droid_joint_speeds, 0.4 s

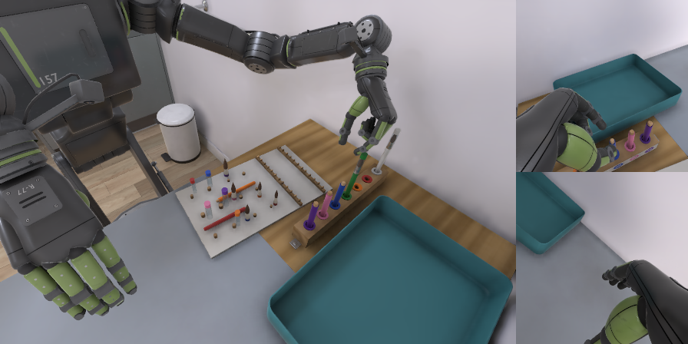R joints 73 34 -57 109 -132 99 -122, 524 -130 245, 0 0 -100, 100 0 0, 96, tips 15 -12 123, 21 106 124, 4 106 125, -13 107 122, -28 104 102. L joints 60 42 -22 60 77 -81 -1, 617 341 220, -8 -48 -87, -98 18 0, 13, tips 15 -27 125, 15 -66 125, 7 -43 72, -10 -41 65, -22 -39 59. Torso joints 426. Base. Camera 769 -98 570, -48 49 -73, 70 71 2

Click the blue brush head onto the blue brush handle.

[0.00, 0.00, 0.00, 0.00, 0.00, 0.00, 0.00, 0.00, 0.000, 0.000, 0.000, 0.000, 0.000, 0.000, 0.000, 0.000, 0.000, 0.000, 0.000, 0.000, 0.000, 0.000, 0.000, -0.25, -0.09, 0.01, 0.45, 0.22, -0.17, -0.07, 0.87, 0.000, 0.000, 0.000, 0.000, 0.000, 0.000, 0.000, 0.000, 0.004, 0.000, 0.004, 0.000, 0.000, 0.000, 0.000, 0.000, 0.000, 0.000, 0.000]
